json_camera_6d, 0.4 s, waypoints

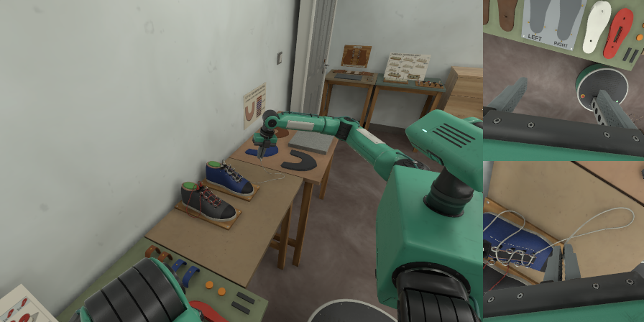R 96 -27 1254, -19 80 57, 96 4 26, 5. L -94 315 344, 2 84 54, 41 -50 76, 110. Base. Camera 817, -2 -84 -54
{"right": {"position": [0.096, -0.027, 1.254], "rotation": [-0.184, -0.599, 0.779, 0.964, 0.044, 0.261], "gripper": 0.005}, "left": {"position": [-0.094, 0.315, 0.344], "rotation": [-0.914, -0.203, 0.352, 0.405, -0.503, 0.763], "gripper": 0.110}, "base": [0.000, 0.000, 0.000]}

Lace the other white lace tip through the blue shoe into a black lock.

{"right": {"position": [0.028, 0.003, 1.249], "rotation": [0.287, -0.678, 0.677, 0.904, 0.425, 0.042], "gripper": 0.000}, "left": {"position": [-0.093, 0.315, 0.344], "rotation": [-0.914, -0.204, 0.351, 0.405, -0.503, 0.763], "gripper": 0.110}, "base": [0.000, 0.000, 0.000]}
